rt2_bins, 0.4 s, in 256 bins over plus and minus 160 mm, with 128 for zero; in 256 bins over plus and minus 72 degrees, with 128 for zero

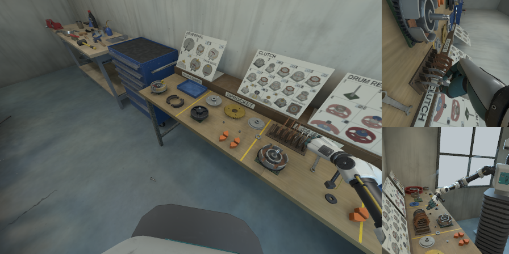R 531 -527 112, 71 -41 -57, 55 83 10, 5, tips 15 32 124, 16 62 125, 6 43 74, -10 40 66, -21 39 60. Base. Camera 69 5 678, 65 10 -75, 15 -99 0

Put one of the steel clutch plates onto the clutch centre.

0 135 122 122 131 127 126 242 128 128 128 128 128 128 128 128 128 128 128 128 128 128 128 128 128 128
